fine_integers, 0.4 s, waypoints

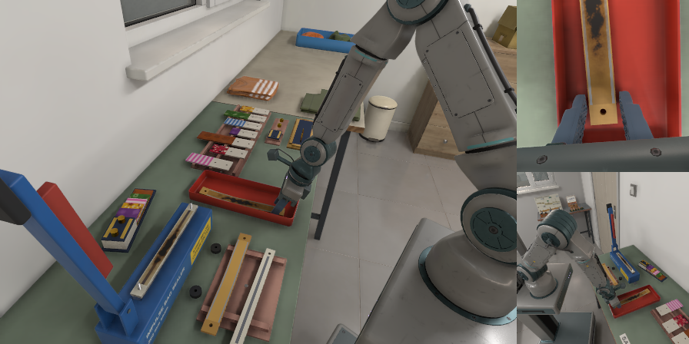R 499 -37 24, 31 14 -94, 41 -91 0, 34. Base. Camera 179 515 609, 47 -65 -59, -78 -62 7
49898,-3721,2369,-29570,-6328,-5228,3442,0,0,0

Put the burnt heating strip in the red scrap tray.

50083,-2672,10096,-28897,-8206,-5131,3442,-1,0,-1
